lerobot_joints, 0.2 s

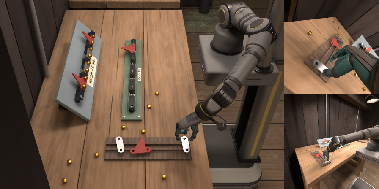R joints -106 71 -61 64 25 54 65, 293 522 54, 0 0 -100, 100 3 0, 18, tips 13 18 105, 13 61 106, 6 37 62. Torso joints 580. Base. Camera 448 1321 984, 0 -74 -67, -100 0 0
{"j1.pos": -105.8, "j2.pos": 71.4, "j3.pos": -61.3, "j4.pos": 63.9, "j5.pos": 25.1, "j6.pos": 53.7, "j7.pos": 65.2, "grip.pos": 22, "thumb_x.pos": 13.0, "thumb_y.pos": 18.1, "thumb_z.pos": 104.9, "index_x.pos": 12.6, "index_y.pos": 60.6, "index_z.pos": 105.7, "middle_x.pos": 5.5, "middle_y.pos": 36.9, "middle_z.pos": 62.2, "t1.pos": 580.0, "forward.pos": 0.0, "left.pos": 0.0, "turn_left.pos": 0.0}

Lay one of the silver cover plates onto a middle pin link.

{"j1.pos": -104.9, "j2.pos": 73.2, "j3.pos": -61.4, "j4.pos": 60.3, "j5.pos": 25.1, "j6.pos": 56.5, "j7.pos": 67.9, "grip.pos": 22, "thumb_x.pos": 13.0, "thumb_y.pos": 18.5, "thumb_z.pos": 104.4, "index_x.pos": 12.5, "index_y.pos": 60.7, "index_z.pos": 105.7, "middle_x.pos": 5.5, "middle_y.pos": 36.9, "middle_z.pos": 61.5, "t1.pos": 580.1, "forward.pos": 0.0, "left.pos": 0.0, "turn_left.pos": 0.0}
